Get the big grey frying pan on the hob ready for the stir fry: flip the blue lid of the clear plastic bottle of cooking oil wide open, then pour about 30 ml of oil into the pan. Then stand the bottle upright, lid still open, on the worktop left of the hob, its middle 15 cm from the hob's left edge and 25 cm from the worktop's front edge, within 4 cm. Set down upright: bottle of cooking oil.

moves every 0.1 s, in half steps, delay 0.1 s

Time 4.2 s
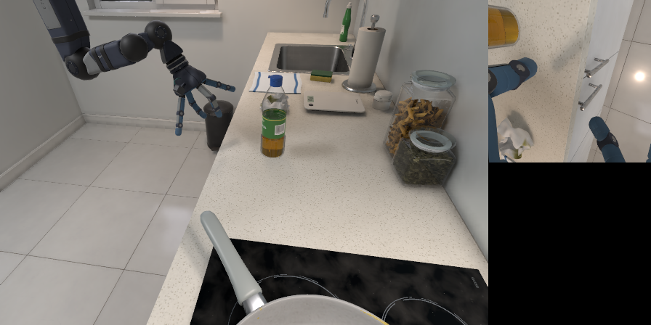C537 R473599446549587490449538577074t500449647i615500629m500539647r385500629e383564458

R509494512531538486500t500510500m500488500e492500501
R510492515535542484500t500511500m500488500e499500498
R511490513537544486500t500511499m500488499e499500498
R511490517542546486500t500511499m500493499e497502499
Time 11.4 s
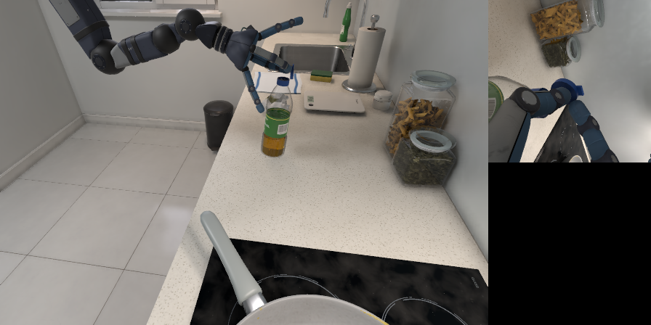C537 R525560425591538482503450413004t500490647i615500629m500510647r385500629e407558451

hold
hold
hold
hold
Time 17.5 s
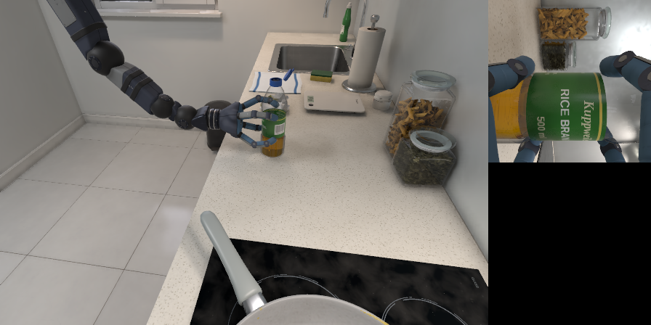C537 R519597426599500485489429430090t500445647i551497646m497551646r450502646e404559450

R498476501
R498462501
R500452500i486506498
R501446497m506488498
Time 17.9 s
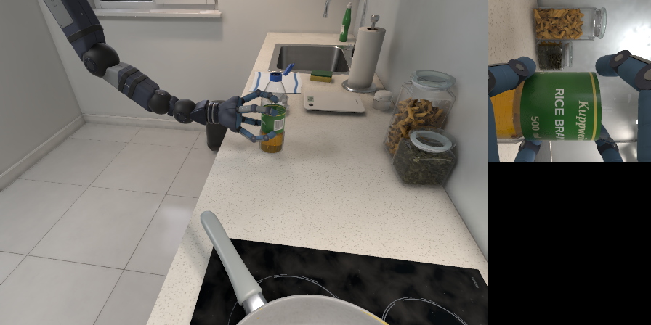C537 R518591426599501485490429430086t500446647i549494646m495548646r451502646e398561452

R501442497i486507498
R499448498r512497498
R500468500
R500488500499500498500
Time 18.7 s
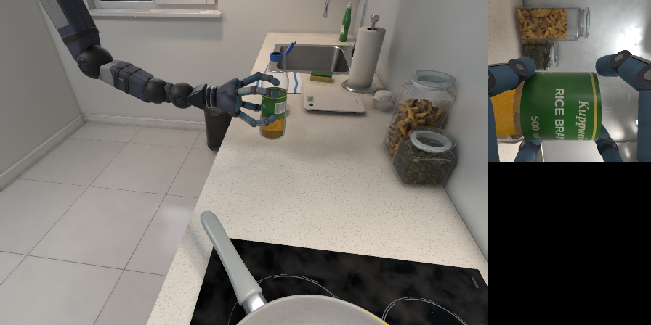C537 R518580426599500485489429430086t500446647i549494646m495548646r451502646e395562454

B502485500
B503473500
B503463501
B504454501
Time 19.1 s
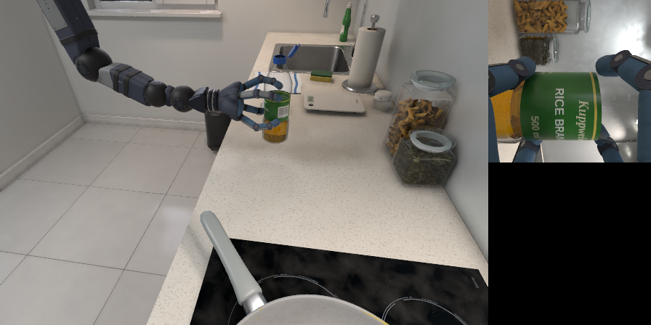C537 R521580417599500485489429430086t500446647i550494646m496548646r451502646e397562444

B505446501
B506440501
B506436501
B506433501
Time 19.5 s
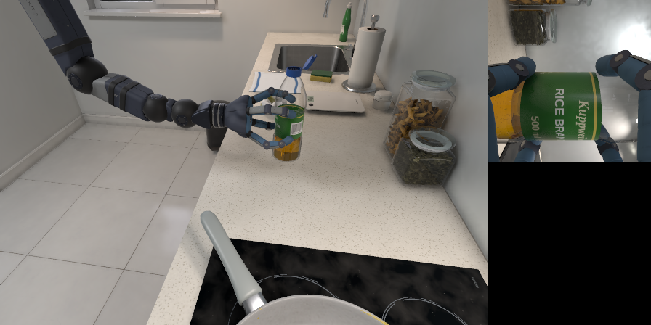C537 R526580393599500485489429430086t500446647i550494646m496548646r451502646e403562420

Ri486508498m508488498r512496498 B506432502
B506434502
B506437501
B506442501
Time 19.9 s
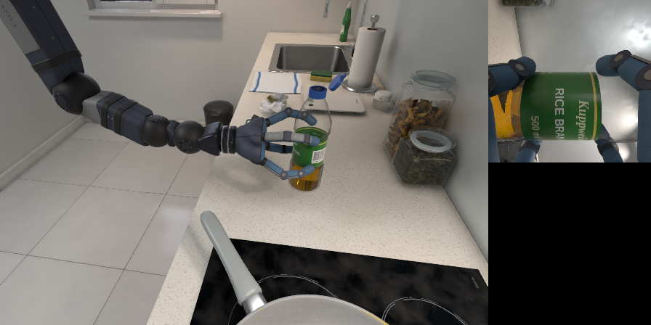C537 R533580365599500486490429430086t500446647i550494646m496548646r451502646e409562392

B505449501
B504457501
B503466501
B502476500
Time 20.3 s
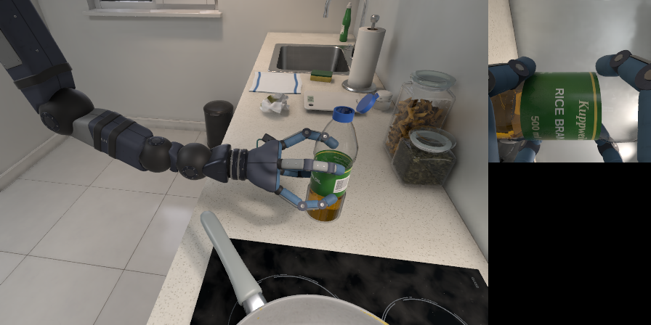C537 R537580347599500486490429430086t500446647i550494646m496548646r451502646e414562373

B501488500
hold
hold
hold
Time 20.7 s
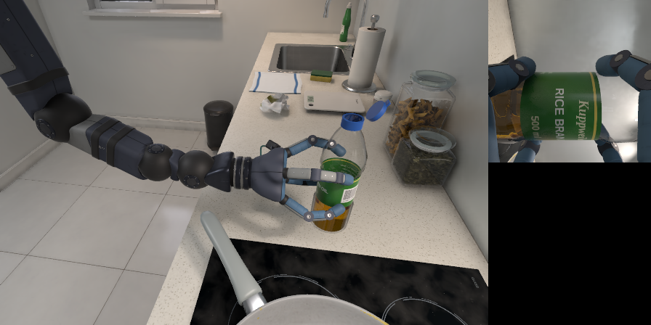C537 R538581344599500486490429430086t500446647i550494646m496548646r451502646e414562370

hold
hold
R495502481514500499500i486509498m509488498r512495498
R490506463530500495500
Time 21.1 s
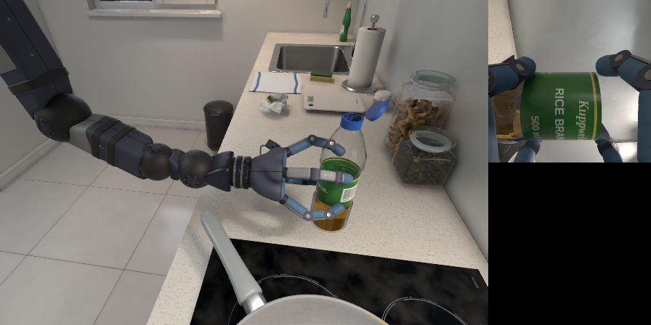C537 R538581343599500486490432427086t500446647i550494646m496548646r451502646e414562370

R488508453536502494500
R489506455536502494500
R487508456536500494500
R487506456536500494500
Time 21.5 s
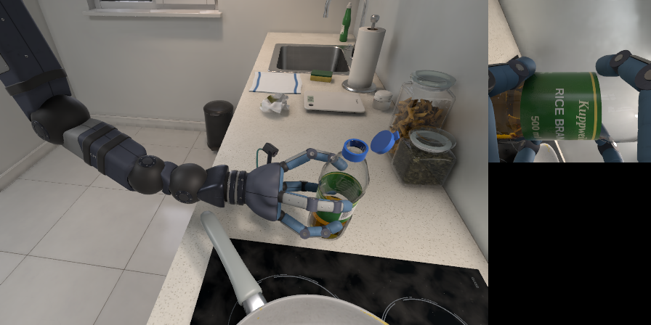C537 R535583333599500485487454412086t500446647i550494646m496548646r451502646e415561366

R489506455536502494500
R488506453536502494500
R486508452536502494500
R487508449536502494500
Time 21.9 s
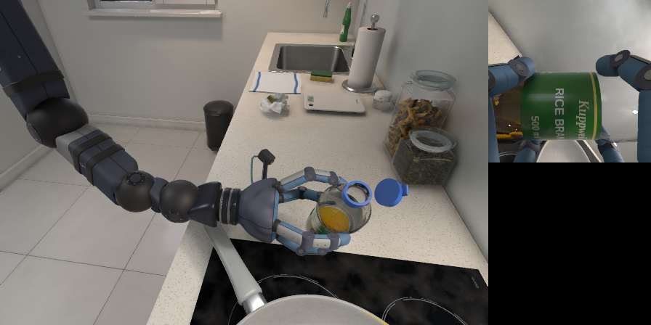C537 R532584323599500484484480403086t500446647i550494646m496548646r451502646e416560361

R487508449536502494500
R486508447536502494500i486510498
R487510451538500494500
R489508455538500492500
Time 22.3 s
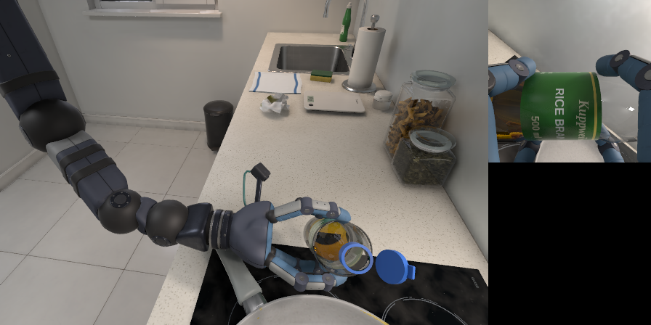C537 R529586312599500483483508402086t500446647i550495646m496548646r451502646e418558354

R491506461536502493500
R493504471536502494500
R496502478536500494500
R498502484536500494500r512494498
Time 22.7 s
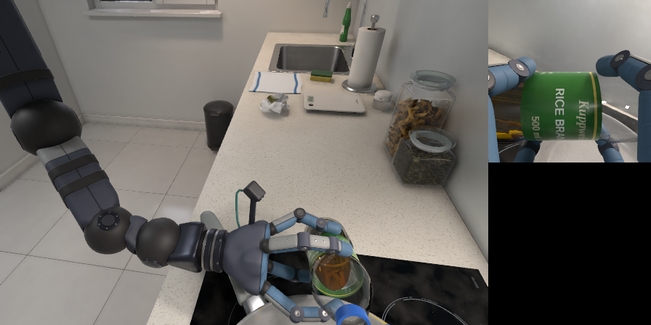C537 R527587305598500483484535408086t500446647i550495646m496548646r451502646e420555348

R499500486536500494500
R499500492538500494500
R500494494538500492500
R500486496534500493500
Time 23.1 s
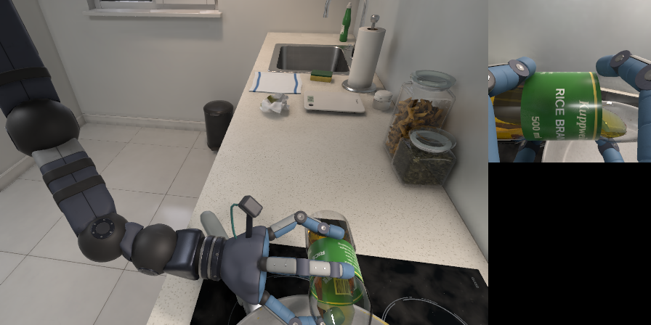C537 R527587303598500483486560421086t500446647i550495646m496548646r451502646e421554346

R499488498520500496500t500512498i479505496m504480496r519498496
hold
R500500500
Rt500511499i479505496r519497497
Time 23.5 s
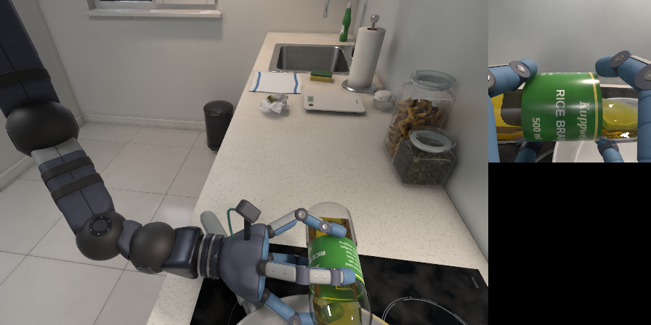C537 R527586303598500483487567427084t500448646i549495646m496548646r452503646e420555347

hold
hold
hold
hold
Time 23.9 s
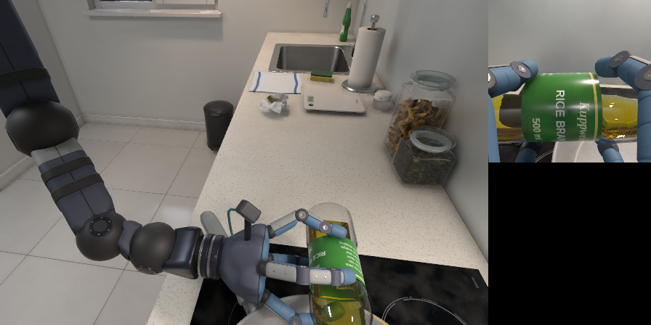C537 R527586303598500483487567427084t500449646i549495646m496548646r452504646e420555347

R500494500504500499500
R500490500508500499500
R500492500508500499500
R502494499506500498500
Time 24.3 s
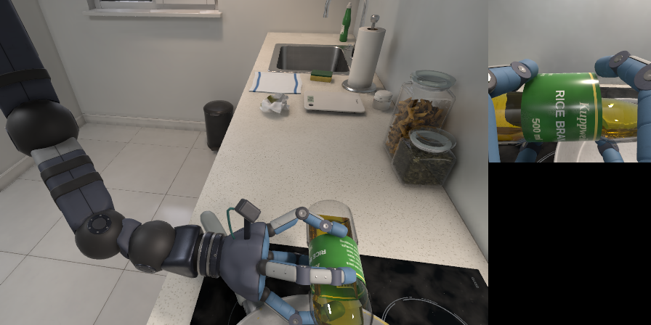C537 R527585303598500483487570429083t500449646i548494646m496548646r452504646e420556348

hold
hold
R500498500
hold
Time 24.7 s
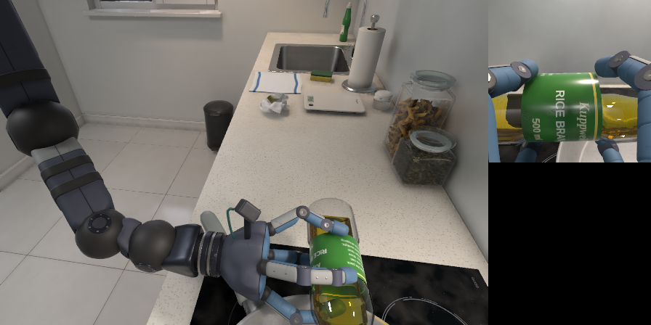C537 R527584303598500483488570430083t500449646i548494646m496548646r452504646e420555348

hold
hold
R500496500504500500500
R499494498506500500500
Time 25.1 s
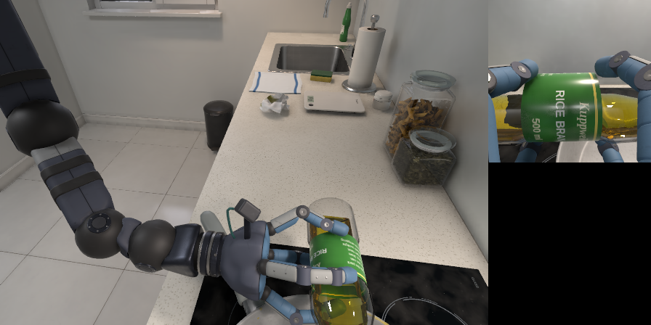C537 R527584303598500483488571431083t500449646i548494646m496548646r452504646e419556348

R499494498
R500496500502500499500
hold
hold
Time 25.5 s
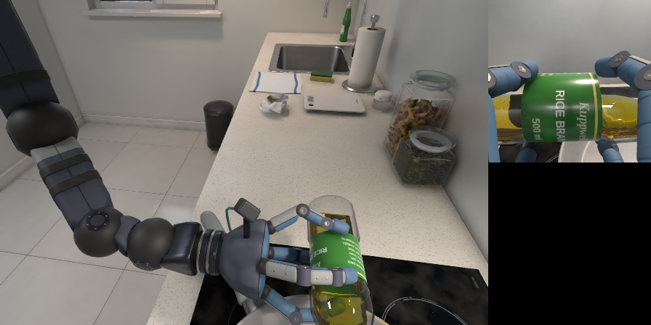C537 R527583303598500483488573432083t500449646i548494646m496548646r452504646e419556349

hold
R501498497
R501496497502500499500
hold
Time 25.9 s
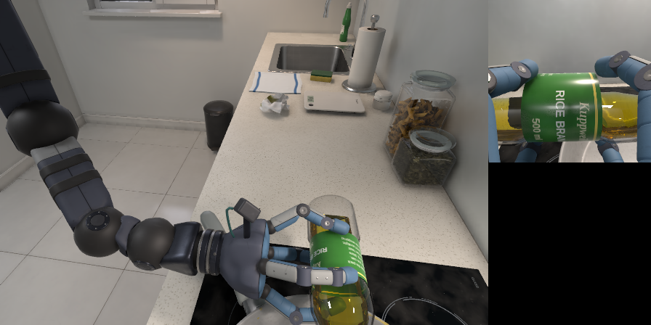C537 R527583302598500483488573433083t500449646i548494646m496548646r452504646e419556348

hold
hold
hold
hold
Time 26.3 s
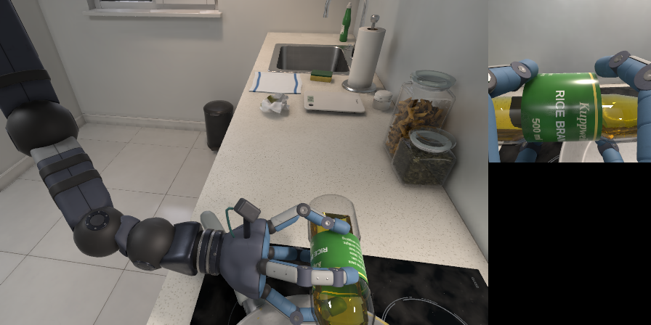C537 R527583303598500483488573433083t500449646i548494646m496548646r452504646e419556348

hold
R500498500502500499500
hold
hold
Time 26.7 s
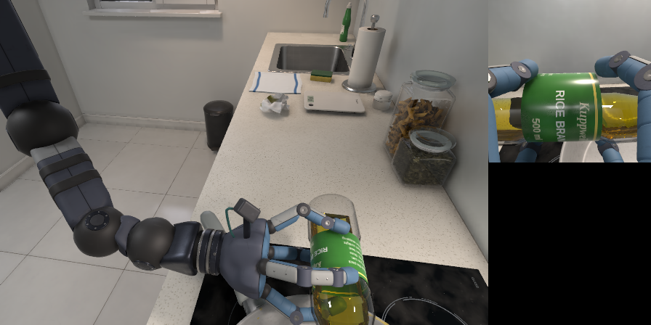C537 R527583303598500483488574434083t500449646i548494646m496548646r452504646e419556348

hold
hold
hold
hold
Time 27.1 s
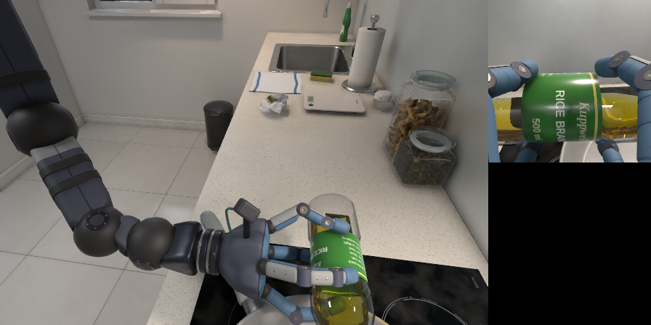C537 R527583303598500483488574434083t500449646i548494646m496548646r452504646e419556348

R500498500
hold
hold
hold
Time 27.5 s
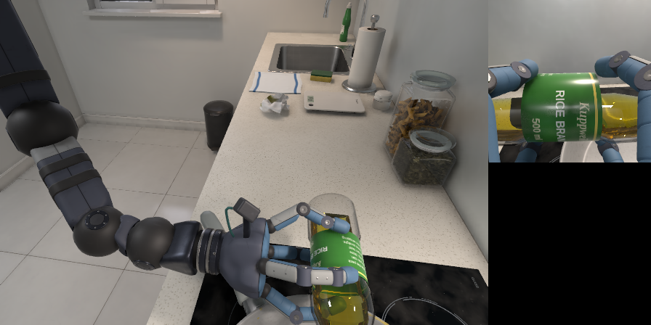C537 R527582303598500483488574434083t500449646i548494646m496548646r452504646e419556349

hold
hold
hold
hold
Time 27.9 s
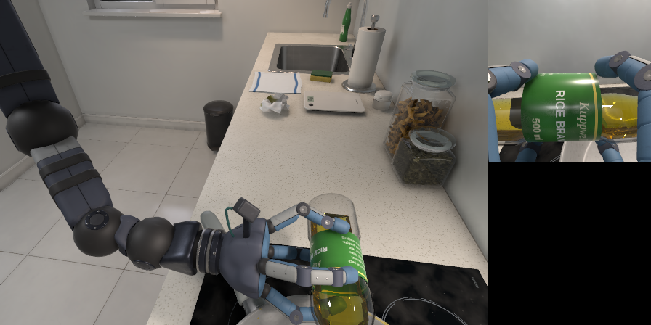C537 R527582303598500483488574434083t500449646i548494646m496548646r452504646e419556349

R500498500502500499500
hold
R500508500488500502500
R501520502472500506500
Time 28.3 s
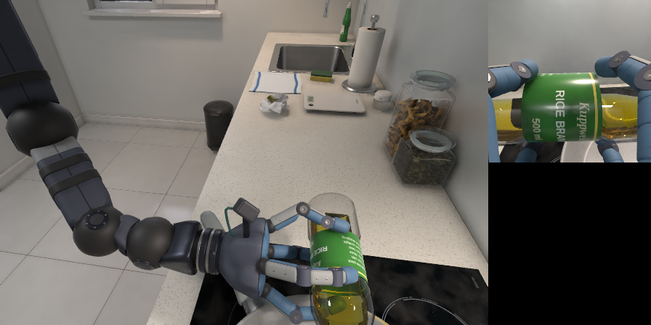C537 R527583303598500483488572432083t500449646i548494646m496548646r452504646e419556348

R501520502464500507500
R501514502462500506500
R501508504464500506500
R500506506464500506500
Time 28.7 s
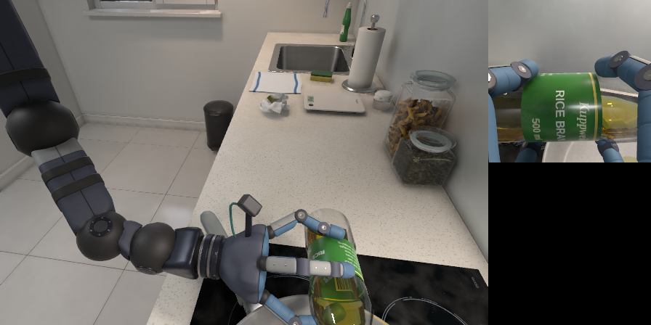C537 R527586303598500482485550415083t500449646i548494646m496548646r452504646e421555347

R500504506464500507500
R501502508464500507500i479506496m504479496r520496496
R504498522464500506500
R503494542464500506500
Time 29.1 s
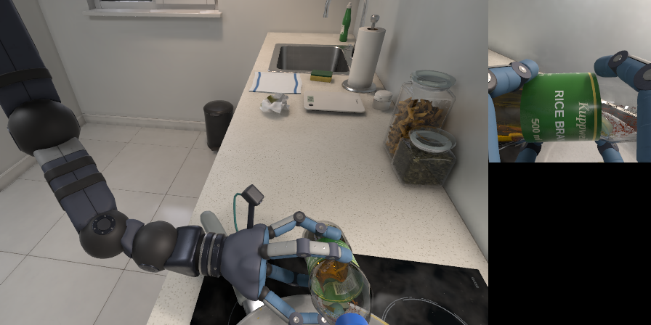C537 R527587306598500482483524404083t500449646i548494646m495548646r452504646e420556349

R505490567466500507500
R504486587466500507500
R505484601465500505500
R506484605464500506500
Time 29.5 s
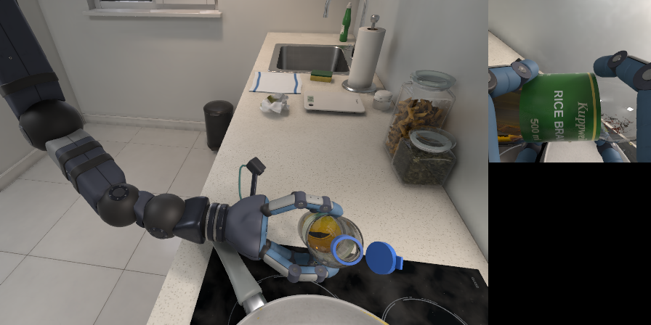C537 R528584323598500482482497402082t500449646i548493646m495547646r452504646e412562363

R506488605464500506500
R506492598465500505500
R504498593465500505500
R504500588464500506500
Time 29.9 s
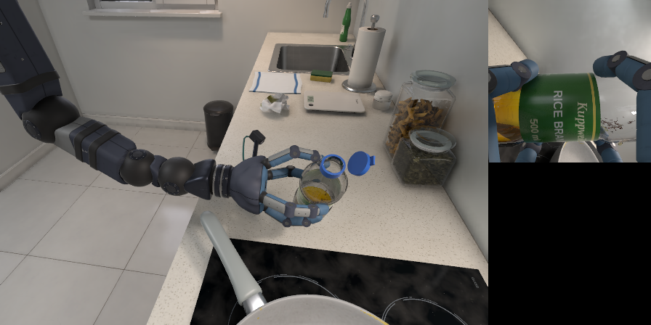C537 R529583344598500482483470406082t500449646i547493646m495547646r452504646e406564373

R506502588464500506500
R506502588464498506500
R506504588464498507500
R505506584464500507500
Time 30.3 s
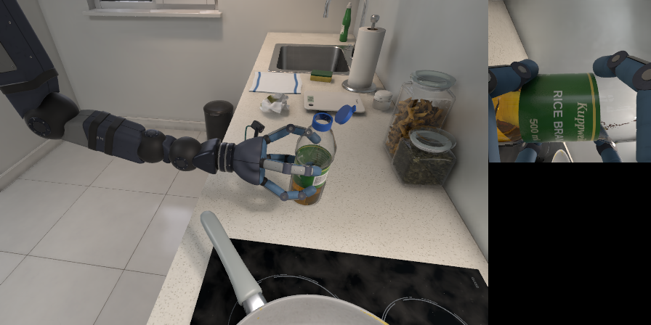C537 R530584363599500483486445418082t500449646i547493646m495547646r452504646e405564377

R506508577468500506500
R505514562474500504500
R503526535486500501500
R501538513
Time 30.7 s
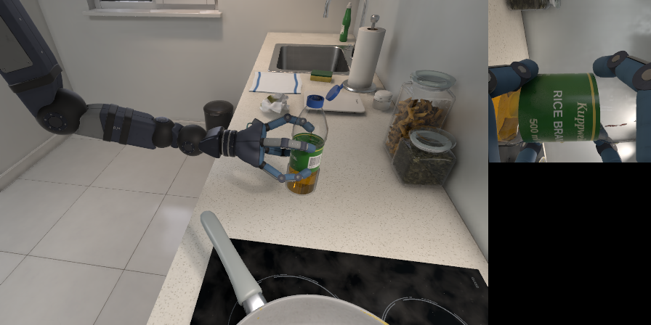C537 R531587376598500483487430430082t500449646i547493646m494547646r452504646e409563380

R501544502
R503540501
R502530499
R500518500499500503500
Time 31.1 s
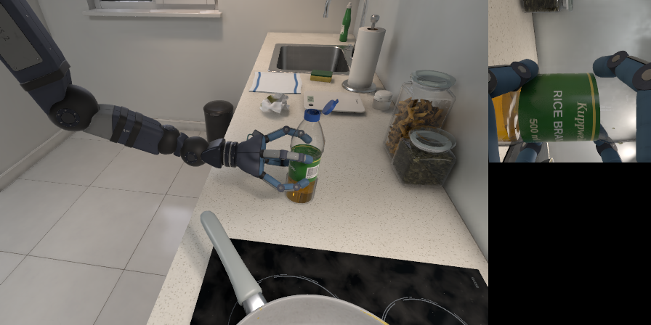C537 R531595376598499483487430430082t500449646i547493646m494547646r452504646e413562382

R500508500
hold
hold
R497506499500500500500t500511498i480503496m503480496r520497496
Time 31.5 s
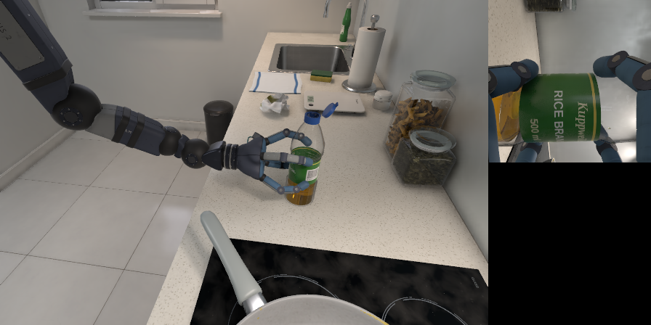C537 R531596377598500483488429430082t500449646i547493646m495547646r453504646e414562382

Rt500506500i486503499m503487499r513497499
Rt500491502i506503503m503507503r493497503
Rt500476501i527504501m506527501r474497501
Rt500474499i531504499m506531499r469497499
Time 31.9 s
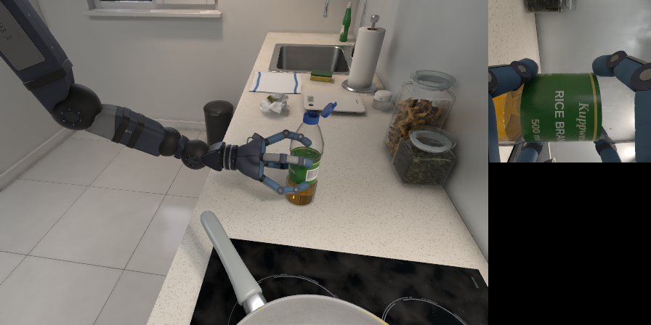C537 R531597376598500483488429430097t500441648i554495649m496554649r446503649e414562382

Rt500480498i527506497m504527497r474497497
Rt500491499i513504498m501513498r488498498
Rt500497500i504503499m501504499
hold
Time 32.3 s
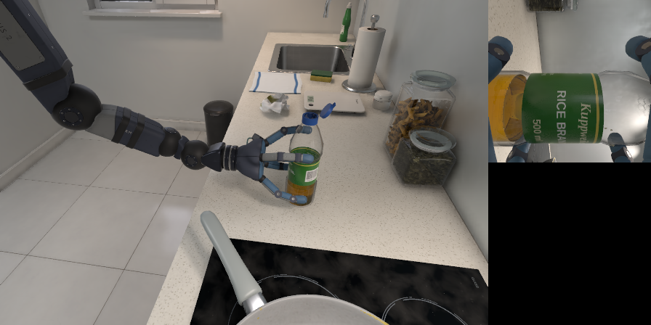C537 R531597376598500483488429430142t500421647i579500647m500579647r422500646e414562382

Rt500501500m500499500
hold
hold
hold
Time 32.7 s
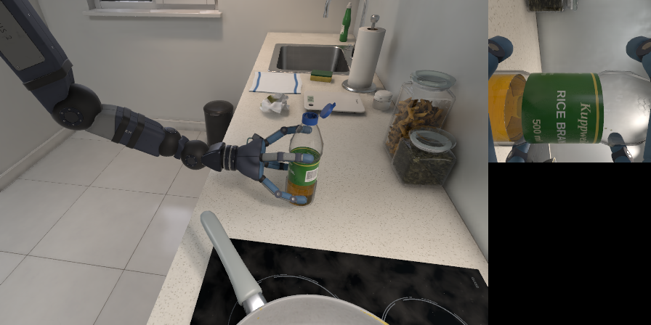C537 R531597376598500483488429430140t500422647i578500646m500578647r421500646e414562382

hold
hold
hold
hold
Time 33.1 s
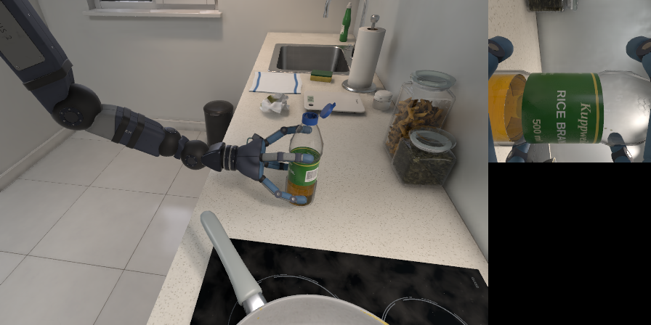C537 R531597376598500483488429430140t500422647i578500646m500578647r421500646e414562382

R496500501
R488500502
R474500504
R462498506
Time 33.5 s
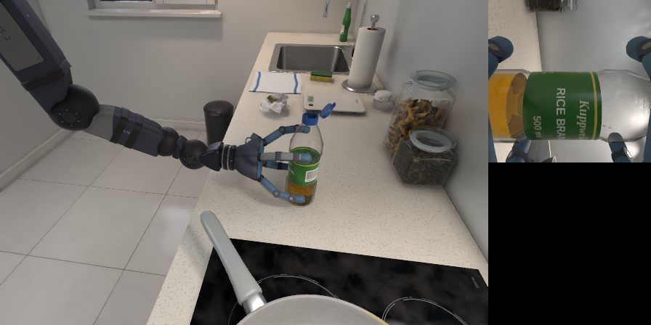C537 R528597377598500483488429430140t500422647i578500646m500578647r421500646e411563381

R446492510
R432484512
R420476514
R416468515
